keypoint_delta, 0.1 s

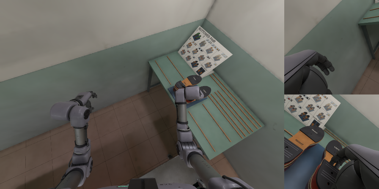R 372 679 274, 0 100 0, 91 0 42, 61, tips 15 10 124, 24 85 125, 5 85 125, -12 43 56, -28 40 51. L -320 594 200, 0 100 0, 4 0 -100, 63, tips 15 -7 124, 24 -86 125, 5 -86 125, -11 -40 66, -27 -38 59. Base. Camera 1652, 0 92 39, 100 0 0

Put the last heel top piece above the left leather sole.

R501515500513500503487500492t502524497i499488499m500488498r500500500l500500500 L500500500500500495500500504t500500500i500500500m500500500r500500500l500500500 B500500500
